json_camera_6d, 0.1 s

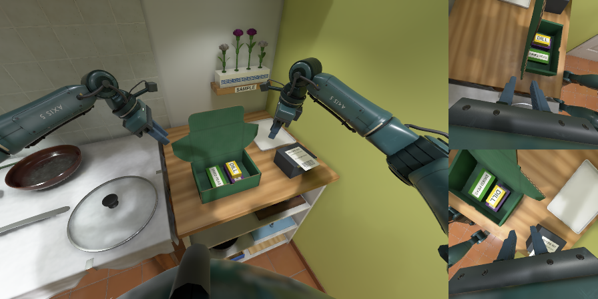R 168 -61 586, -17 64 75, 33 -68 65, 30. L -192 -39 544, 47 53 71, 35 63 -70, 30. Base. Head -8 42. Camera 549, 0 -75 -66
{"right": {"position": [0.168, -0.061, 0.586], "rotation": [-0.927, -0.362, 0.096, 0.334, -0.680, 0.653], "gripper": 0.030}, "left": {"position": [-0.192, -0.039, 0.544], "rotation": [0.811, -0.574, -0.113, 0.345, 0.625, -0.700], "gripper": 0.030}, "base": [0.000, 0.000, 0.000], "head": [-0.138, 0.727]}

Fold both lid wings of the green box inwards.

{"right": {"position": [0.156, -0.077, 0.596], "rotation": [-0.970, -0.244, -0.005, 0.172, -0.699, 0.694], "gripper": 0.030}, "left": {"position": [-0.192, -0.039, 0.544], "rotation": [0.811, -0.575, -0.113, 0.345, 0.625, -0.701], "gripper": 0.030}, "base": [0.000, 0.000, 0.000], "head": [-0.138, 0.727]}
